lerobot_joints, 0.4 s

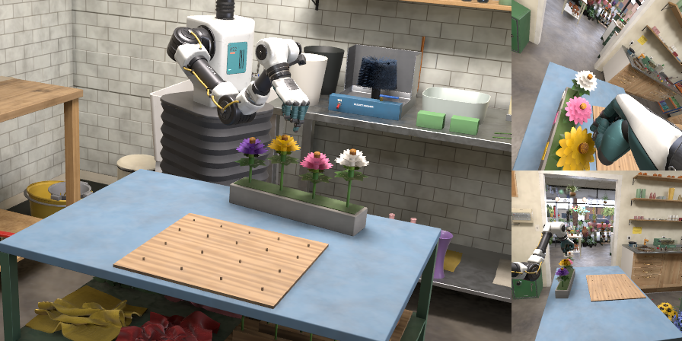R joints 59 1 83 0 -105 0, 628 -239 1155, 0 0 -100, 100 -2 0, 0, tips 21 44 81, 17 48 125, 6 44 74, -10 40 67, -22 39 60. Torso joints 391. Base. Camera 2079 -1653 1702, -71 63 -32, 65 76 6
{"j1.pos": 58.9, "j2.pos": 0.9, "j3.pos": 83.4, "j4.pos": 0.1, "j5.pos": -104.7, "j6.pos": 0.5, "grip.pos": 0, "thumb_x.pos": 20.6, "thumb_y.pos": 44.1, "thumb_z.pos": 80.6, "index_x.pos": 17.3, "index_y.pos": 48.3, "index_z.pos": 124.7, "middle_x.pos": 6.3, "middle_y.pos": 43.6, "middle_z.pos": 74.2, "ring_x.pos": -10.3, "ring_y.pos": 39.9, "ring_z.pos": 66.6, "little_x.pos": -22.5, "little_y.pos": 38.8, "little_z.pos": 59.5, "t1.pos": 391.1, "forward.pos": 0.0, "left.pos": 0.0, "turn_left.pos": 0.0}

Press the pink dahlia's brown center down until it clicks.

{"j1.pos": 66.1, "j2.pos": 2.0, "j3.pos": 62.6, "j4.pos": 11.3, "j5.pos": -91.8, "j6.pos": -13.4, "grip.pos": 0, "thumb_x.pos": 20.6, "thumb_y.pos": 44.0, "thumb_z.pos": 80.6, "index_x.pos": 16.5, "index_y.pos": 48.8, "index_z.pos": 124.8, "middle_x.pos": 6.3, "middle_y.pos": 43.6, "middle_z.pos": 74.2, "ring_x.pos": -10.3, "ring_y.pos": 39.9, "ring_z.pos": 66.5, "little_x.pos": -22.7, "little_y.pos": 38.5, "little_z.pos": 59.3, "t1.pos": 391.2, "forward.pos": -0.1, "left.pos": 0.1, "turn_left.pos": 0.0}
